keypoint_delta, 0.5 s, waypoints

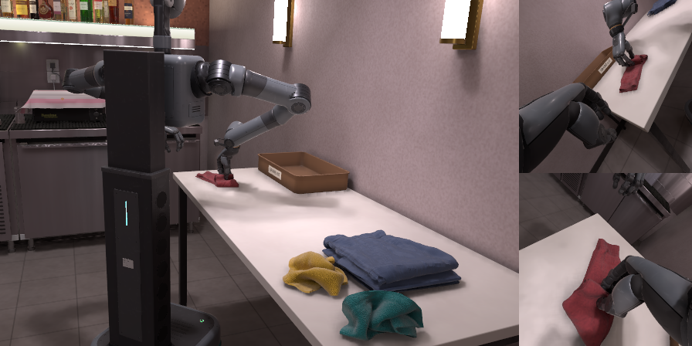R -131 532 1974, 8 98 -16, -45 18 88, 8, tips 17 33 124, 24 58 125, 6 58 125, -13 51 121. L -393 463 2186, 20 98 -2, -97 20 13, 28, tips 17 -25 124, 26 -69 125, 6 -69 124, -15 -69 121. Base. Camera 1367, 1 25 97, 100 -4 0

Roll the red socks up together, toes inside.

R504501486500498494505498486t500502500i500499499m500499500r500500500 L500500500496501500505499499t500500500i500500500m500500500r500500500 B500500500
